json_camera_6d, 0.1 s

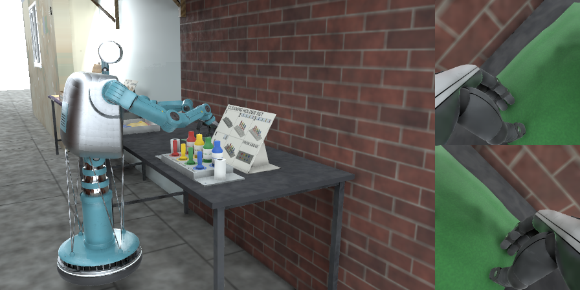R 2 -22 2394, 0 98 22, 88 -10 46, 33, tips 15 23 125, 21 71 125, 4 71 125. L -88 -62 2567, 0 97 22, -88 11 -46, 33, tips 15 -23 124, 21 -71 125, 4 -71 125. Base. Camera 532, 0 -98 -22
{"right": {"position": [0.002, -0.022, 2.394], "rotation": [-0.472, -0.192, 0.860, 0.881, -0.102, 0.461], "gripper": 0.033, "thumb": [0.015, 0.023, 0.125], "index": [0.021, 0.071, 0.125], "middle": [0.004, 0.071, 0.125]}, "left": {"position": [-0.088, -0.062, 2.567], "rotation": [0.473, 0.198, -0.858, -0.881, 0.106, -0.461], "gripper": 0.033, "thumb": [0.015, -0.023, 0.124], "index": [0.021, -0.071, 0.125], "middle": [0.004, -0.071, 0.125]}, "base": [0.000, 0.000, 0.000]}

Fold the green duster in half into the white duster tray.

{"right": {"position": [0.002, -0.020, 2.394], "rotation": [-0.472, -0.192, 0.860, 0.881, -0.102, 0.461], "gripper": 0.033, "thumb": [0.015, 0.023, 0.125], "index": [0.021, 0.071, 0.125], "middle": [0.004, 0.071, 0.125]}, "left": {"position": [-0.088, -0.060, 2.567], "rotation": [0.473, 0.198, -0.858, -0.881, 0.106, -0.461], "gripper": 0.033, "thumb": [0.015, -0.022, 0.124], "index": [0.021, -0.070, 0.125], "middle": [0.004, -0.071, 0.125]}, "base": [0.000, 0.000, 0.000]}
